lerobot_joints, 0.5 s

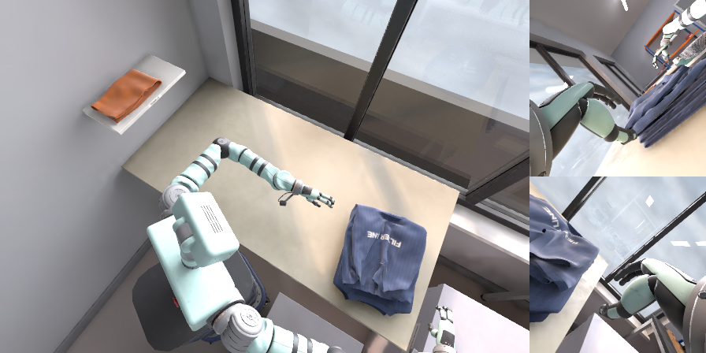R joints 55 60 22 44 110 -91 -34, 638 -557 146, 41 21 -89, 79 41 46, 50, tips 13 9 104, 18 71 105, 3 72 105. L joints 79 50 -69 103 -9 -14 94, 589 -47 139, 41 -63 -66, -36 56 -75, 52, tips 12 -7 104, 18 -71 105, 3 -73 105. Torso joints 160. Base. Camera 205 -256 1151, 22 40 -89, 84 -55 -3
{"right_j1.pos": 54.7, "right_j2.pos": 59.8, "right_j3.pos": 21.9, "right_j4.pos": 43.6, "right_j5.pos": 110.0, "right_j6.pos": -90.9, "right_j7.pos": -33.7, "right_grip.pos": 62, "right_thumb_x.pos": 12.9, "right_thumb_y.pos": 9.1, "right_thumb_z.pos": 104.2, "right_index_x.pos": 18.0, "right_index_y.pos": 71.0, "right_index_z.pos": 105.2, "right_middle_x.pos": 3.3, "right_middle_y.pos": 72.2, "right_middle_z.pos": 105.1, "left_j1.pos": 79.0, "left_j2.pos": 49.8, "left_j3.pos": -69.2, "left_j4.pos": 102.6, "left_j5.pos": -8.7, "left_j6.pos": -13.7, "left_j7.pos": 94.3, "left_grip.pos": 64, "left_thumb_x.pos": 12.5, "left_thumb_y.pos": -7.3, "left_thumb_z.pos": 104.4, "left_index_x.pos": 18.0, "left_index_y.pos": -71.1, "left_index_z.pos": 105.0, "left_middle_x.pos": 3.1, "left_middle_y.pos": -72.6, "left_middle_z.pos": 105.1, "t1.pos": 159.9, "forward.pos": 0.0, "left.pos": 0.0, "turn_left.pos": 0.0}

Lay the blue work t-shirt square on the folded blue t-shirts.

{"right_j1.pos": 47.9, "right_j2.pos": 57.1, "right_j3.pos": 26.9, "right_j4.pos": 50.8, "right_j5.pos": 114.5, "right_j6.pos": -90.0, "right_j7.pos": -34.3, "right_grip.pos": 62, "right_thumb_x.pos": 12.9, "right_thumb_y.pos": 8.1, "right_thumb_z.pos": 104.2, "right_index_x.pos": 18.0, "right_index_y.pos": 69.9, "right_index_z.pos": 105.2, "right_middle_x.pos": 3.3, "right_middle_y.pos": 70.1, "right_middle_z.pos": 105.1, "left_j1.pos": 79.0, "left_j2.pos": 45.3, "left_j3.pos": -69.8, "left_j4.pos": 110.2, "left_j5.pos": -2.2, "left_j6.pos": -33.9, "left_j7.pos": 96.1, "left_grip.pos": 62, "left_thumb_x.pos": 12.5, "left_thumb_y.pos": -8.7, "left_thumb_z.pos": 104.4, "left_index_x.pos": 18.0, "left_index_y.pos": -70.7, "left_index_z.pos": 105.5, "left_middle_x.pos": 3.1, "left_middle_y.pos": -71.4, "left_middle_z.pos": 105.1, "t1.pos": 159.9, "forward.pos": 0.0, "left.pos": 0.0, "turn_left.pos": 0.0}
